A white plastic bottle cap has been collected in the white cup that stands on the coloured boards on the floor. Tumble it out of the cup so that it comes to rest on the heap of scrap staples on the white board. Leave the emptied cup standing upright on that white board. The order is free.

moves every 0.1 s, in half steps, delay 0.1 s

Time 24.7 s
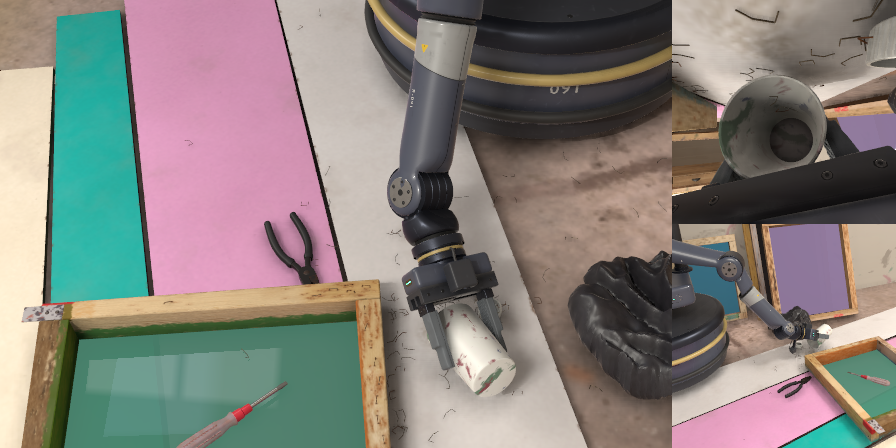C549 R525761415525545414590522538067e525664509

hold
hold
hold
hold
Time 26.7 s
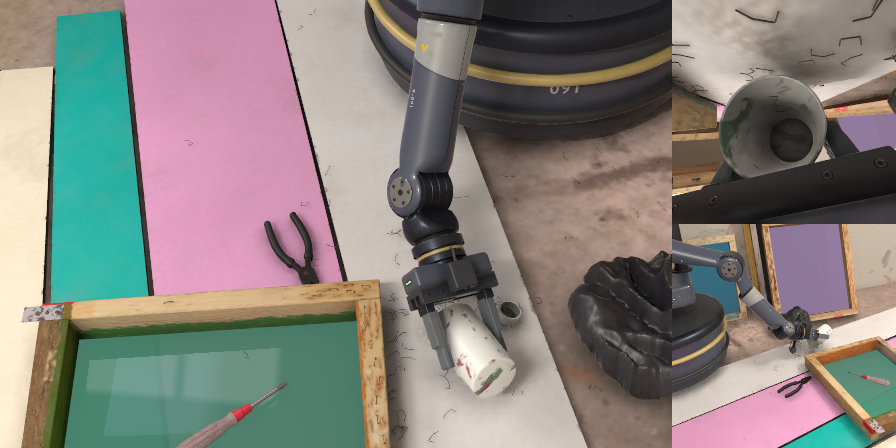C549 R525761415525545414590522538067e525664509

hold
hold
hold
hold
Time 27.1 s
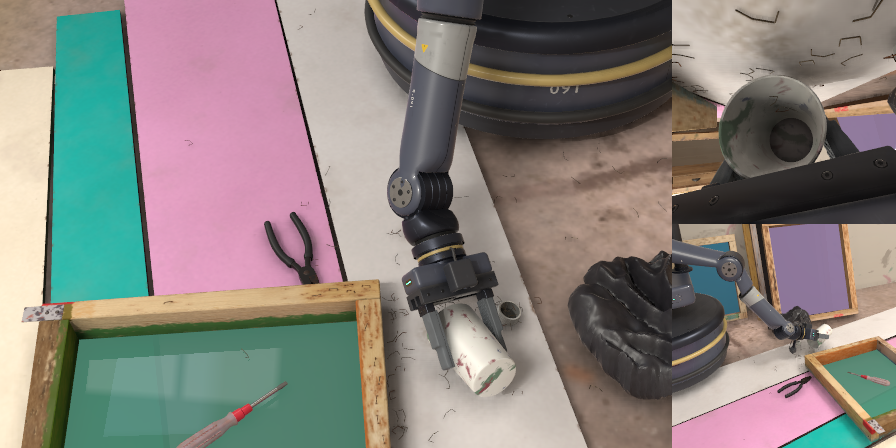C549 R525761415525545414590522538067e525664509

hold
hold
hold
hold
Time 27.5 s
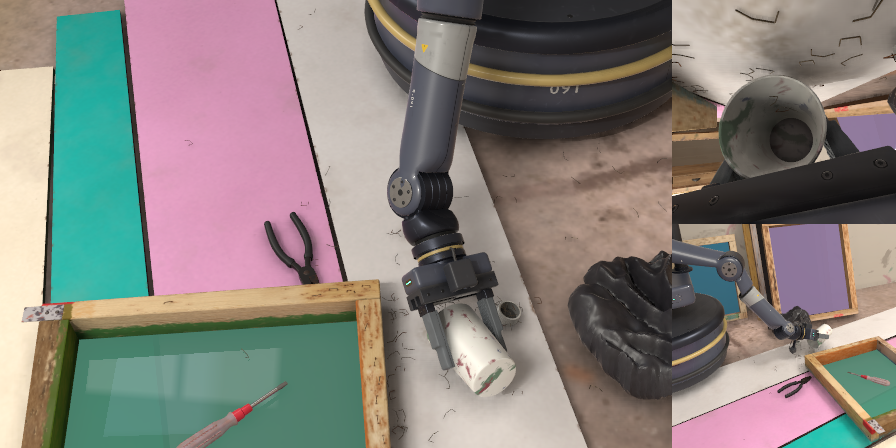C549 R525761415525545414590522538067e525664509

hold
hold
hold
hold
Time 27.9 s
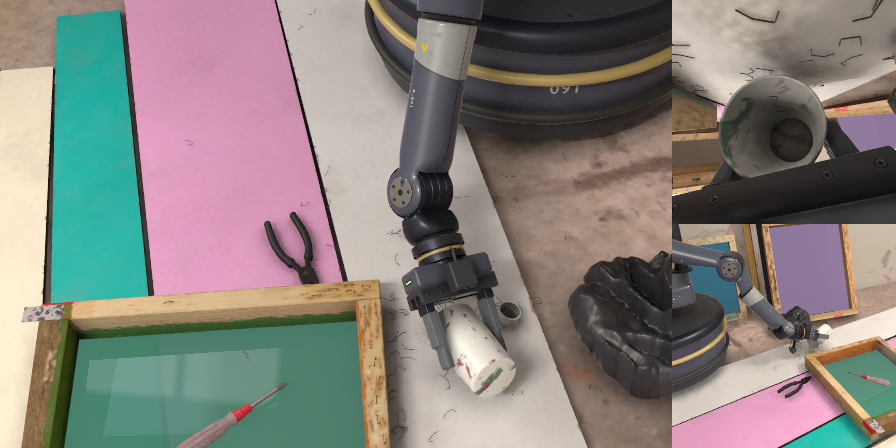C549 R525761415525545414590522538067e525664509

hold
hold
hold
hold
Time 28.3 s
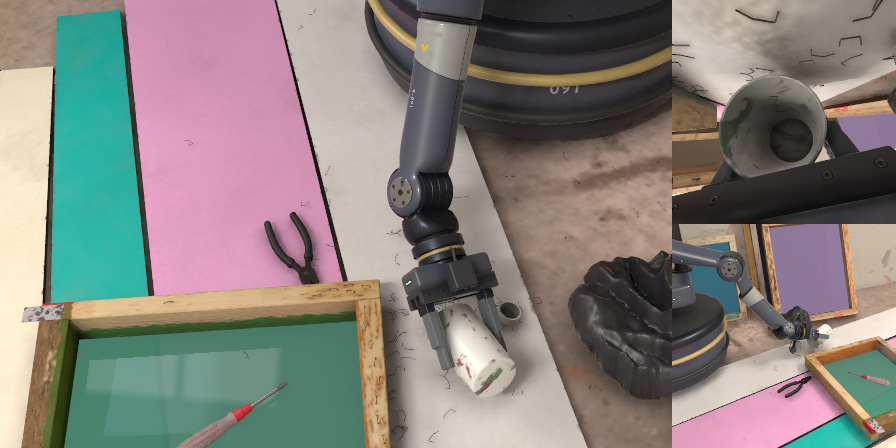C549 R525761415525545414590522538067e525664509

hold
hold
hold
hold
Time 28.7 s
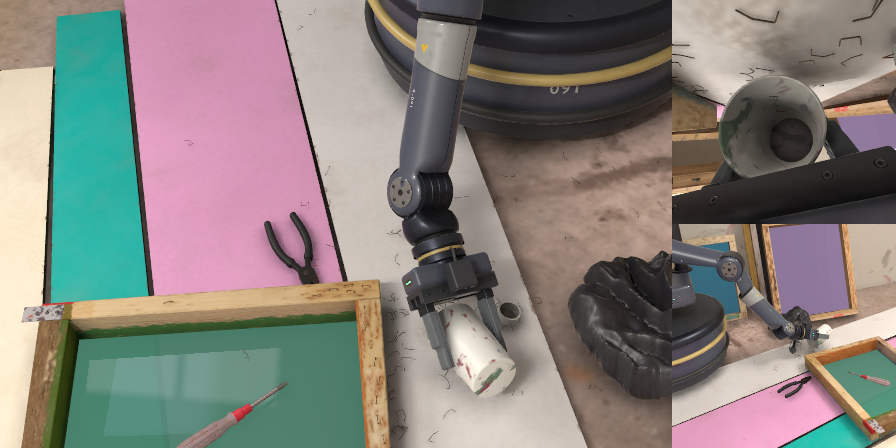C549 R525761415525545414590522538067e525664509

hold
hold
hold
hold
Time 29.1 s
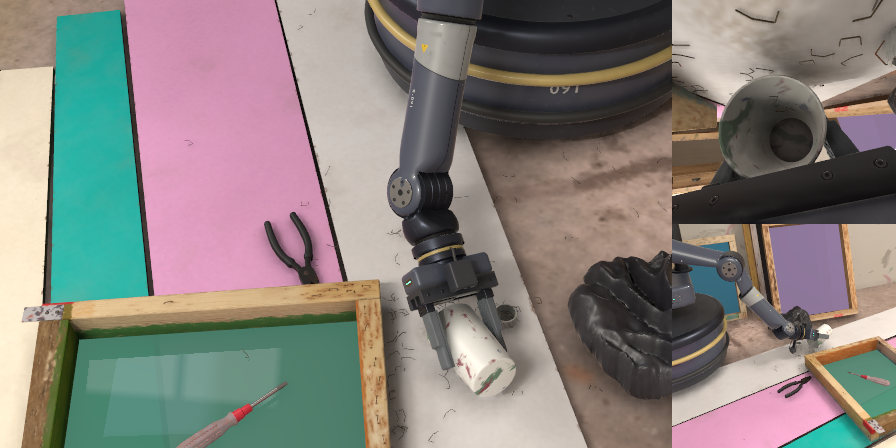C549 R525761415525545414590522538067e525664509

hold
hold
hold
hold
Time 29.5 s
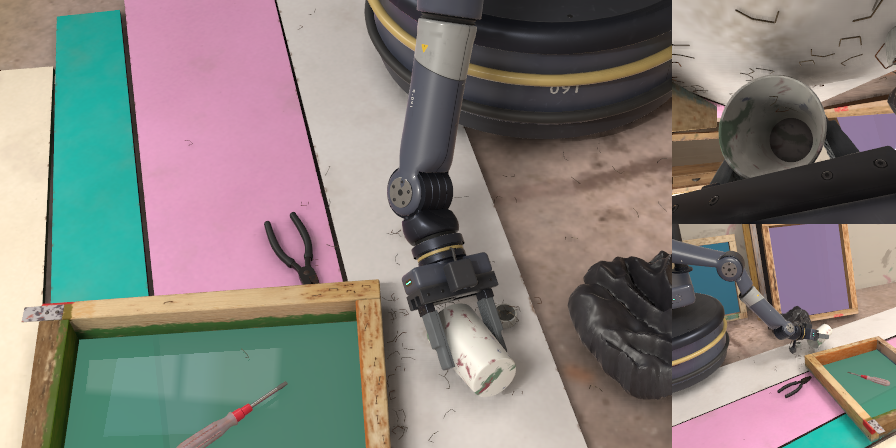C549 R525761415525545414590522538067e525664509

hold
hold
hold
hold
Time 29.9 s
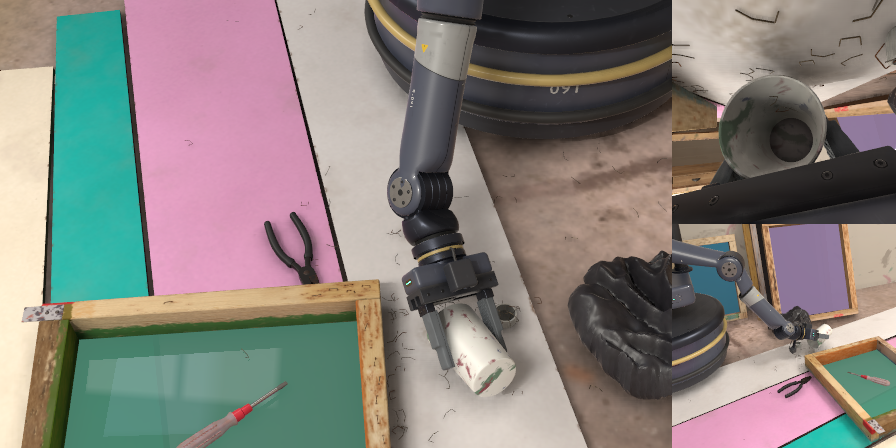C549 R525761415525545414590522538067e525664509

hold
hold
hold
hold
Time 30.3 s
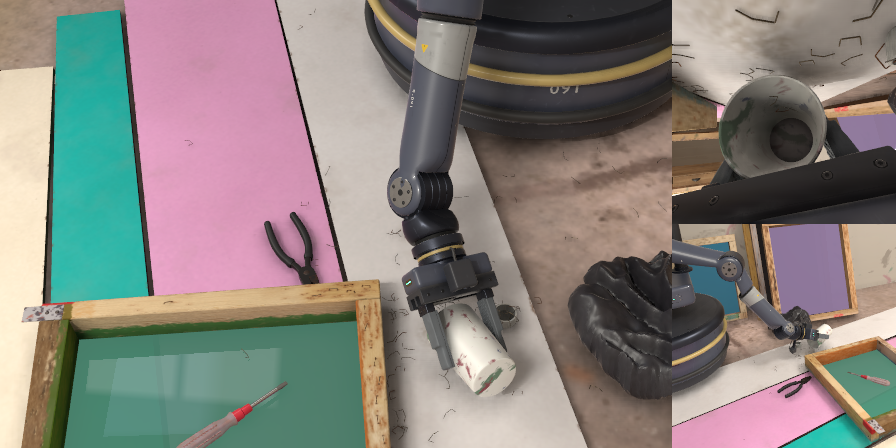C549 R525761415525545414590522538067e525664509

hold
hold
hold
hold
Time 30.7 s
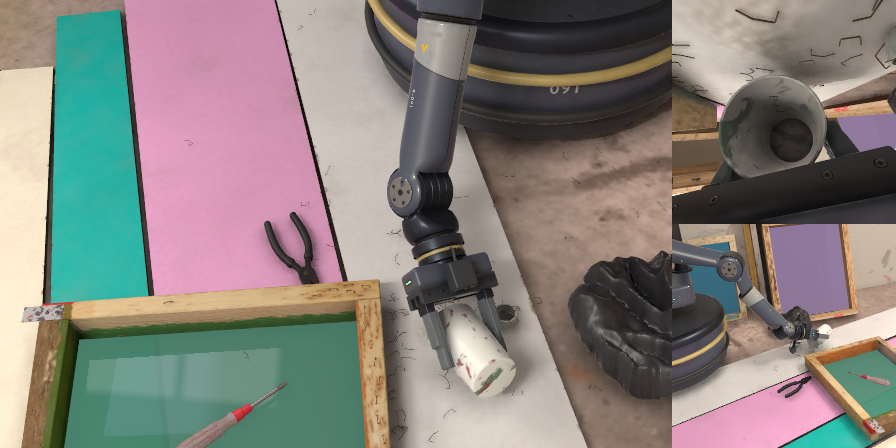C549 R525761415525545414590522538067e525664509

hold
hold
hold
hold
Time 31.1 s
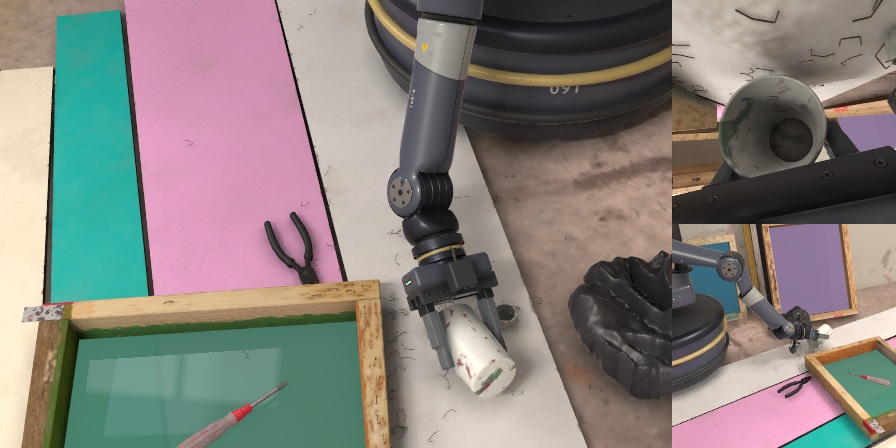C549 R525761415525545414590522538067e525664509

hold
hold
hold
hold
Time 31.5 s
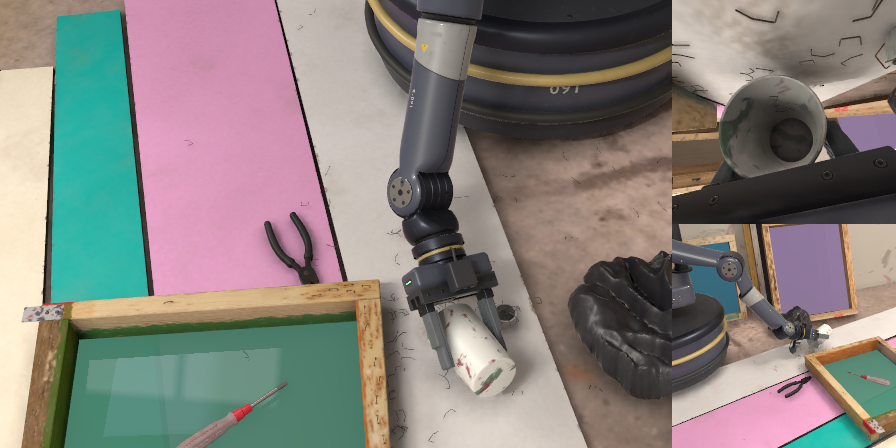C549 R525761415525545414590522538067e525664509

hold
hold
hold
hold
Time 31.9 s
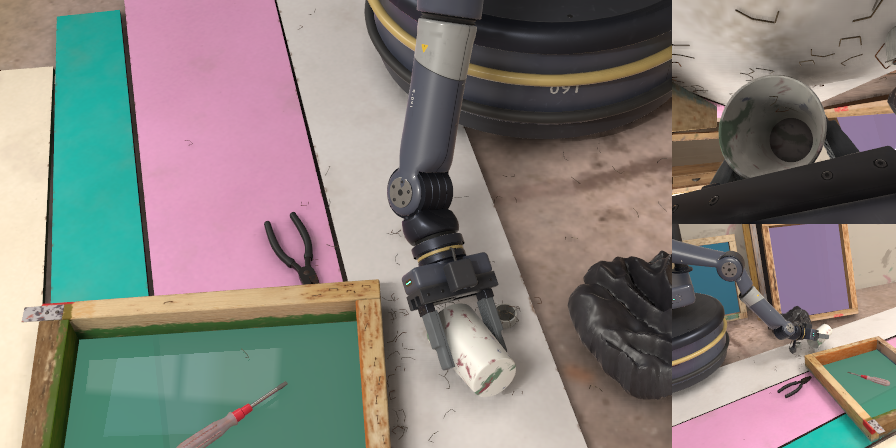C549 R525761415525545414590522538067e525664509

hold
hold
hold
hold
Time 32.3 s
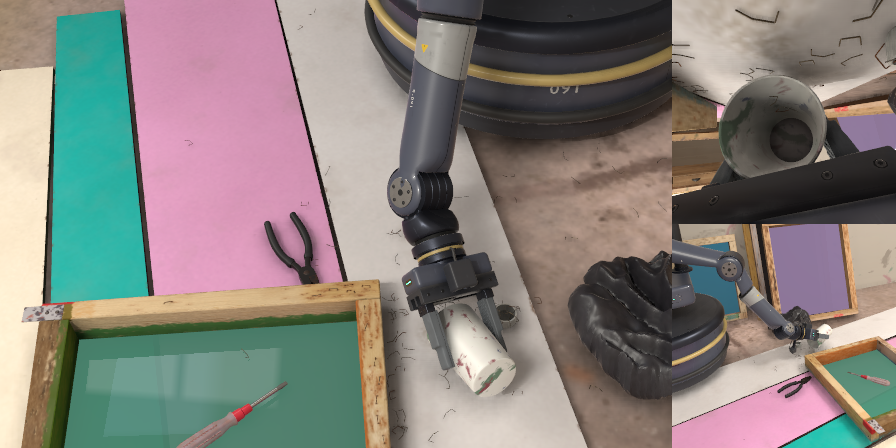C549 R525761415525545414590522538067e525664509

hold
hold
hold
hold
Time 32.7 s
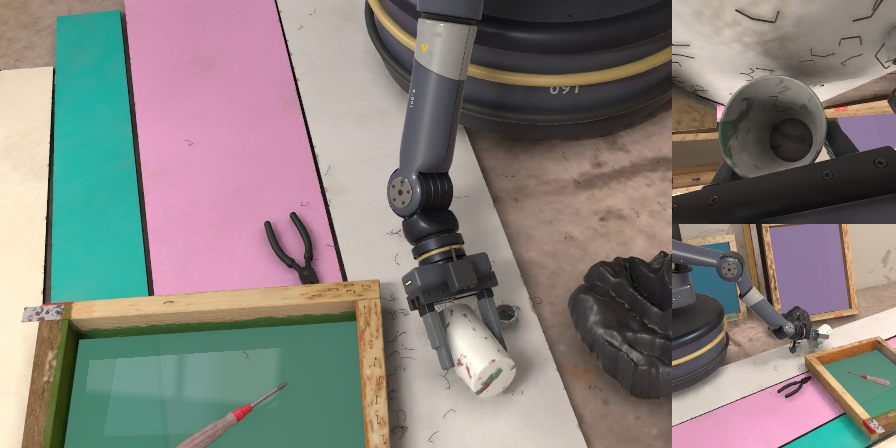C549 R525761415525545414590522538067e525664509

hold
hold
hold
hold
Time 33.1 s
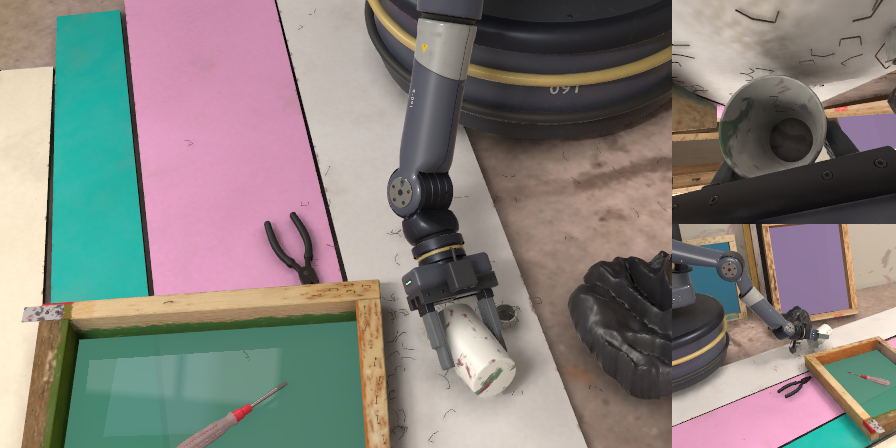C549 R525761415525545414590522538067e525664509

hold
hold
hold
hold
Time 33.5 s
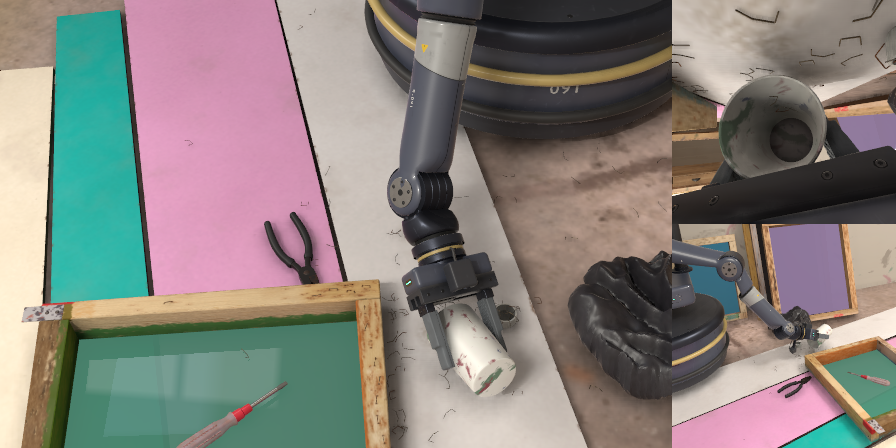C549 R525761415525545414590522538067e525664509

hold
hold
hold
hold
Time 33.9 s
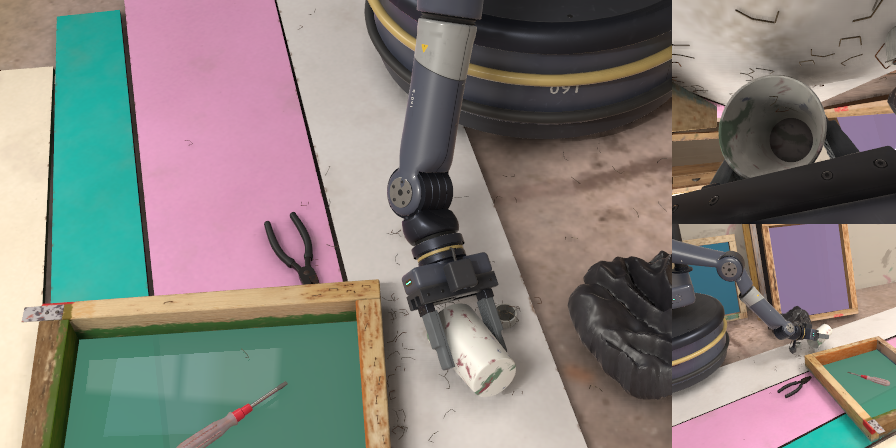C549 R525761415525545414590522538067e525664509

hold
hold
hold
hold
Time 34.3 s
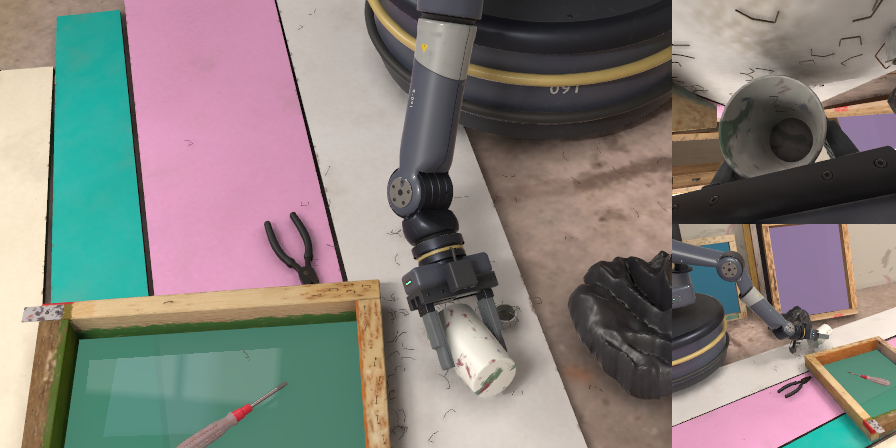C549 R525761415525545414590522538067e525664509

hold
hold
hold
hold
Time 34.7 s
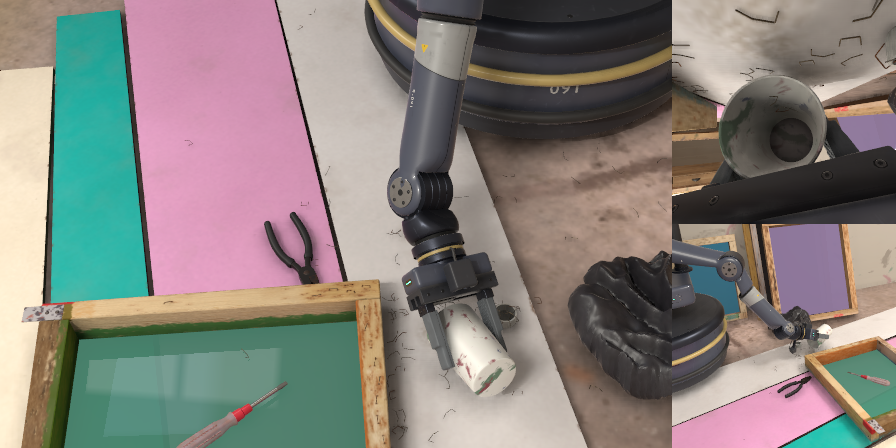C549 R525761415525545414590522538067e525664509

hold
hold
hold
hold
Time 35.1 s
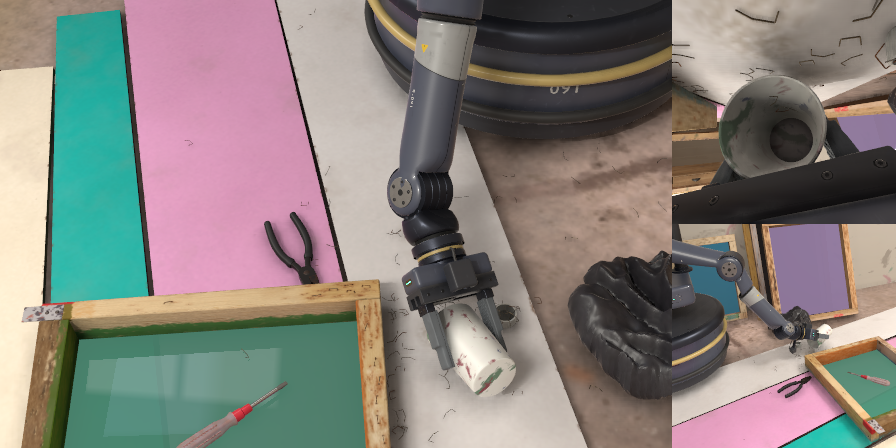C549 R525761415525545414590522538067e525664509

hold
hold
hold
hold
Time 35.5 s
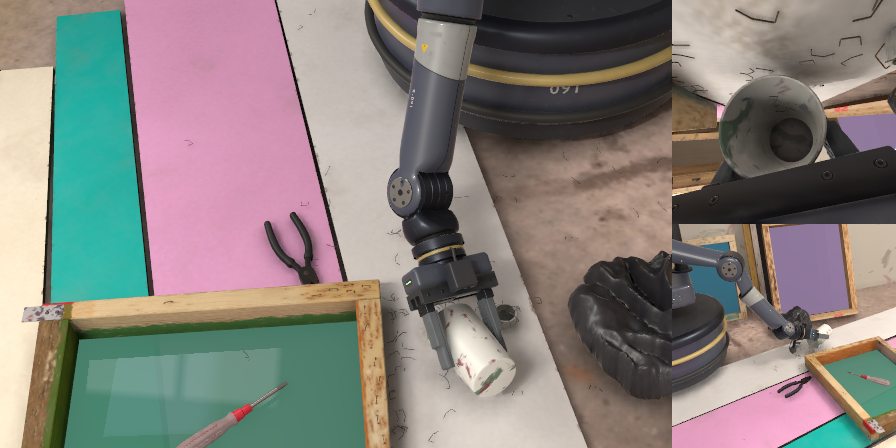C549 R525761415525545414590522538067e525664509

hold
hold
hold
hold
